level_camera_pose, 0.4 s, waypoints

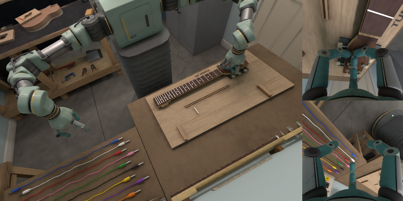R -446 575 243, 0 100 0, 70 0 71, 80, tips 0 -48 147, 42 24 147, -42 24 147. L 358 690 593, 7 99 8, -92 4 38, 9, tips 0 12 132, 9 -9 132, -13 -3 133. Base. Camera 739, -14 84 52, 99 16 0
R389644311500600500570500571080t500500500i500500500m500500500 L589672398507599508408504538009t500500500i500500500m500500500 B500500500

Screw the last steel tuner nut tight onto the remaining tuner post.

R389644311500600500570500571079t500499500 L589673398507599508415502552000t500488491i486518484m523506481 B500501500
